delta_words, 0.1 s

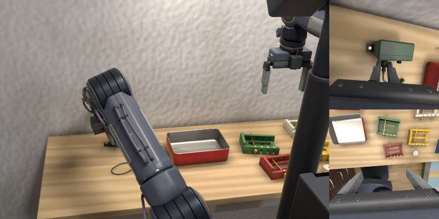R 367 476 1038, 0 100 0, 98 0 20, 110. L -152 754 1160, 22 94 25, 94 -27 19, 15. Base. Camera 798, 1 47 88, 100 -3 0

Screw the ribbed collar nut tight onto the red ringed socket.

R right 0 tipaway 0 L right 2 down 2 away 2 tipnear 3 tipleft 15 close 5 B500500500
